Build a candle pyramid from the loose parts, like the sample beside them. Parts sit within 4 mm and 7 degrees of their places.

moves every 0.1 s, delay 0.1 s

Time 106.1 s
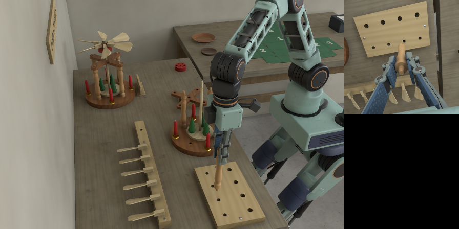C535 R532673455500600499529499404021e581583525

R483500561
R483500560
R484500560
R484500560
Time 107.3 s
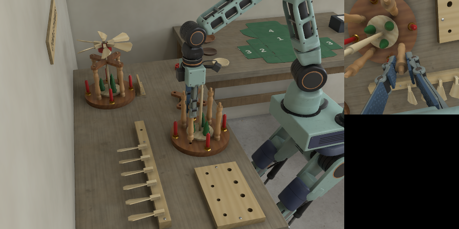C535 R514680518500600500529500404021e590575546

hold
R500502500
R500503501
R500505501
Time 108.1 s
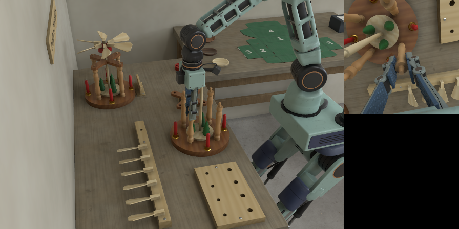C535 R514683518500600500529500404021e589576546

R500505500
R500505500
R500505500500501500515
R500504500
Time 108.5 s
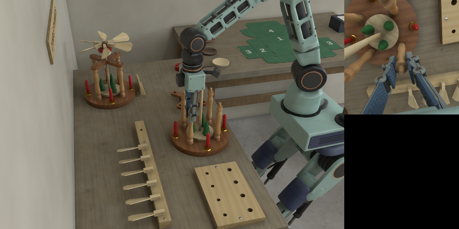C535 R514685518500600500528500404023e587576547

hold
R500500500
hold
hold
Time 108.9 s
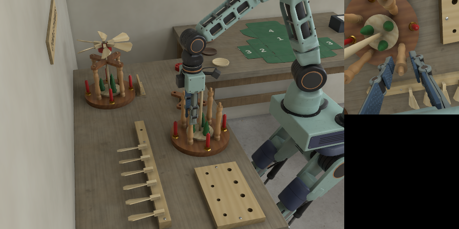C535 R514686518500600500528500404036e587576547

hold
hold
hold
hold
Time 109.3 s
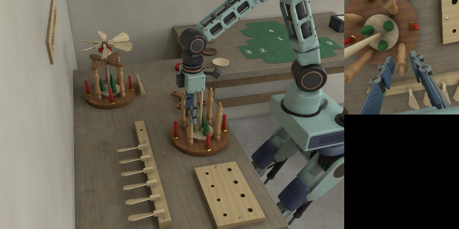C535 R514686518500600500528500404036e587576547

hold
hold
hold
hold
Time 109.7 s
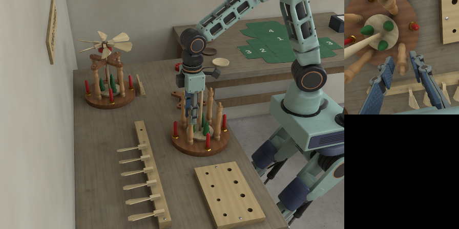C535 R514686518500600500528500404036e587576547

R500490500
R500479500
R500473500
R499472501
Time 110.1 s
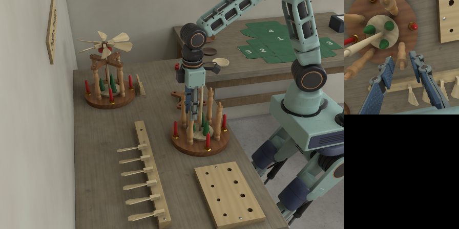C535 R514680518500600500528500404036e589576547

R497471504
R493471509500500500540
R484482521500501500540
R475496534500501499540
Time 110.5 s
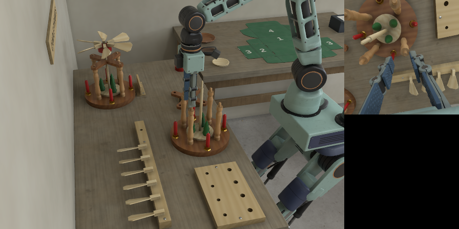C535 R511667523500600500528500404045e592575548

R468511542500501499537
R466521545500502500500
R469526546
R474528548500502501500
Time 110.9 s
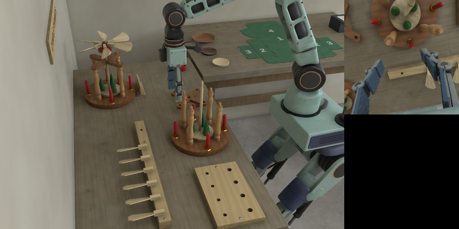C535 R497675542501600499526499403082e580580554

R483529550
R495530551501501501500
R509530550501502501500
R521528548
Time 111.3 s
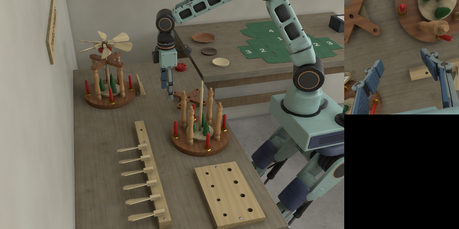C535 R493686561501600500524500403082e574584559

R530526547
R534525544
R535525540e513497516
R532523538
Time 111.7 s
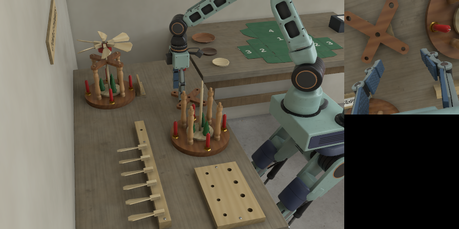C535 R506698581500600499523500403082e579582566

R525517530
R517512520
R509506510
R503502503
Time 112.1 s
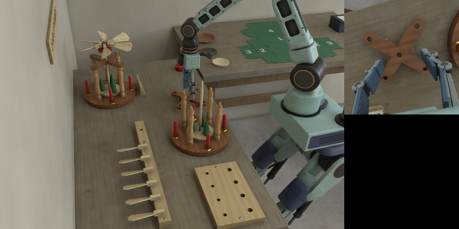C535 R516705592500600499523500403082e583582571

hold
R500500500
R500501500
R499508501
R498516501
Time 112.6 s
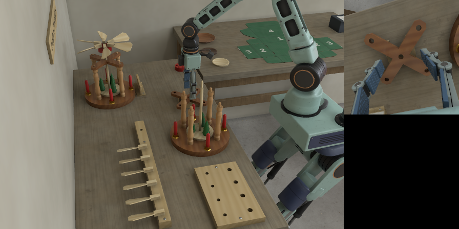C535 R516705593500600500523500403082e583582572

R499518501
R500515500
R500508500
hold
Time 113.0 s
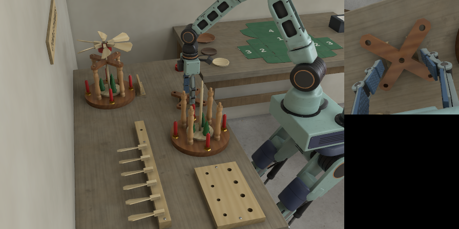C535 R515712593500600500523500403082e579585574

hold
R500500500500500500460
R500500500500500500460
R500500500500500500460
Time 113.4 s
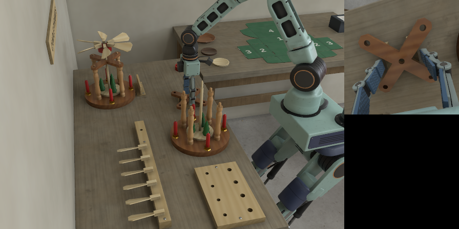C535 R515713593500600500523500403076e579585574

R500500500500500500460
R500500500500500500490
R500500500500500500490
R500500500500500500490
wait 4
R500488500
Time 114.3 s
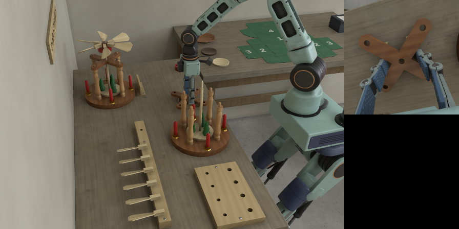C535 R515713593500600500523500403062e579585574

R500473500
R500456500
R500445499
R501439496
